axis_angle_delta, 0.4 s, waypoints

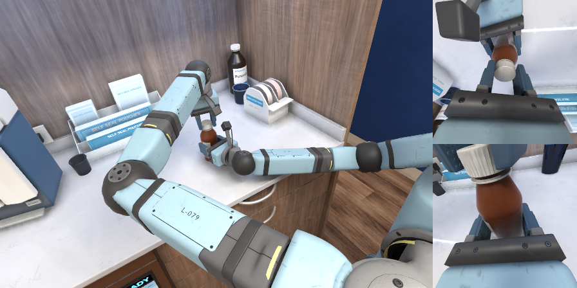R 709 186 978, 98 19 -9, 19 -98 0, 56. L 706 186 1071, 1 0 -100, 23 97 0, 36. Camera 45 447 1533, 72 -31 -62, -48 -87 -12

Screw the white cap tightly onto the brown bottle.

right position: 0.2 0.1 -0.1; rotation: 0.02 0.13 0.99 1.7; gripper: 4.8
left position: 0.0 0.0 -0.2; rotation: -0.10 0.29 -0.95 1.5; gripper: 6.0
